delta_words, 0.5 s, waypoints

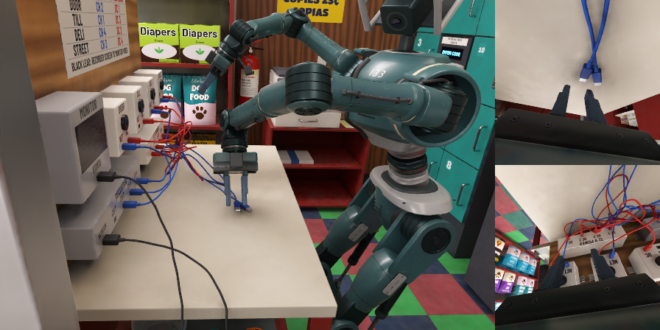R -135 208 1118, -57 82 -3, 5 -1 -100, 50. L -12 419 771, 7 82 -56, 99 -1 12, 29. Base. Camera 456, 1 38 92, 100 -4 0

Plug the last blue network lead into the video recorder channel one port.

R right 0 L right 1 down 19 tipaway 0 open 7
